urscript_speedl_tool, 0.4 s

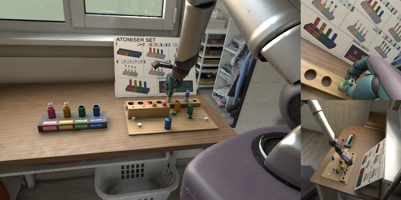R 114 404 826, -1 100 6, -6 -6 100, 9, tips 15 35 124, 24 59 125, 6 60 124, -10 40 63, -21 39 57. Camera 479, 3 47 88, 100 -7 0

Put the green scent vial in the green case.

speedl(in_tool([0.051, -0.012, -0.122, 0.01, 0.00, -0.09]), a=5)
rq_move(255)
set_thumb([0.000, 0.000, 0.000])
set_index([0.000, 0.000, 0.000])
set_middle([0.000, 0.000, 0.000])
set_ring([0.000, 0.000, -0.012])
set_little([0.000, 0.000, -0.009])
